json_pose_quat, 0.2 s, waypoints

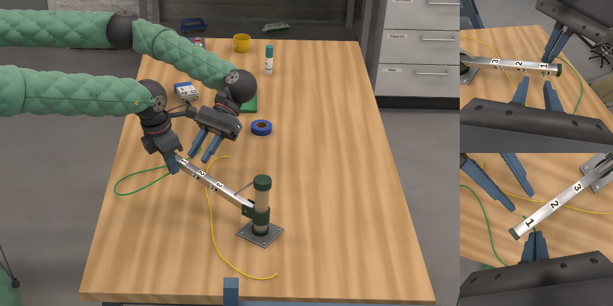R 835 -211 955, 23 12 -97, 57 -82 3, 3. L 891 -154 956, -43 -70 -58, -86 52 0, 30. Camera 1072 -1642 1956, -6 83 -55, 100 8 2
{"right": {"position": [0.835, -0.211, 0.955], "rotation": [0.023, -0.945, -0.301, -0.129], "gripper": 0.003}, "left": {"position": [0.891, -0.154, 0.956], "rotation": [0.402, 0.437, -0.773, 0.225], "gripper": 0.030}}

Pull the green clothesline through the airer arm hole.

{"right": {"position": [0.841, -0.209, 0.958], "rotation": [0.009, -0.915, -0.398, -0.065], "gripper": 0.000}, "left": {"position": [0.875, -0.162, 0.950], "rotation": [0.403, 0.436, -0.773, 0.225]}}
